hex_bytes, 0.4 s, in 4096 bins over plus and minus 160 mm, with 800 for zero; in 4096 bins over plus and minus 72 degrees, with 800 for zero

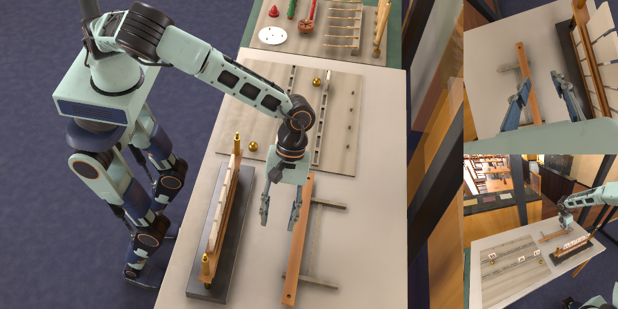R 112 1006 621, -9 93 -36, -98 -1 22, 52. Base. Camera 1145, 0 77 63, 100 0 0

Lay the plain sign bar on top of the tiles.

5645CBA1A8088F580C9F5800800800
